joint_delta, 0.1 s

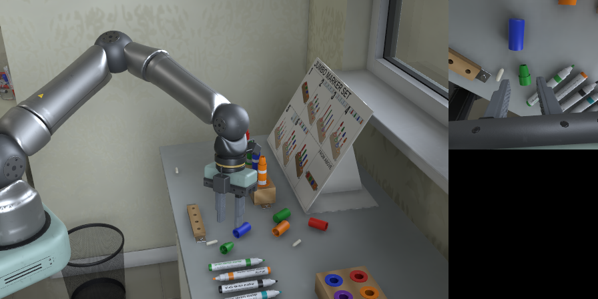R joints -21 68 -80 110 -117 -68 -98, 428 -273 74, -13 -10 -99, 29 -95 6, 35. Torso joints 458. Base. Camera -209 -1051 763, 56 69 -46, 77 -64 -2

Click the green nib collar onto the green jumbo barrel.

R528532525472471485496500 B500500500
